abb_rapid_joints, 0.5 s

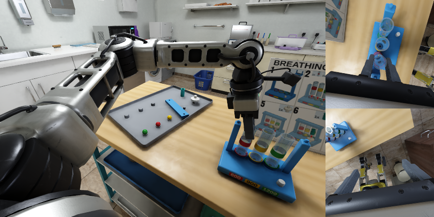R joints 155 35 -119 91 -40 104 -132, 360 -181 336, 0 0 -100, 1 -100 0, 110. L joints 107 40 -97 96 -72 73 -21, 484 105 124, 12 -32 -94, -97 -25 -3, 29. Torso joints 284. Base. Head 46 32. Camera 103 64 379, 60 61 -53, 71 -70 0
T_ROB_R: MoveAbsJ [154.9,35.1,-119.1,91.1,-40.0,103.6,-132.1], vmax, fine, tool0;
T_ROB_R: g_MoveTo 110.0;
T_ROB_L: MoveAbsJ [106.5,39.9,-97.0,96.1,-72.1,73.3,-20.6], vmax, fine, tool0;
T_ROB_L: g_MoveTo 28.8;
Set_torso [283.9];
Set_base [0.0,0.0,0.0];
Set_head [45.5,31.7];

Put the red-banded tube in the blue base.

T_ROB_L: MoveAbsJ [105.8,39.3,-96.6,93.6,-70.3,74.4,-22.3], vmax, fine, tool0;
T_ROB_L: g_MoveTo 16.9;
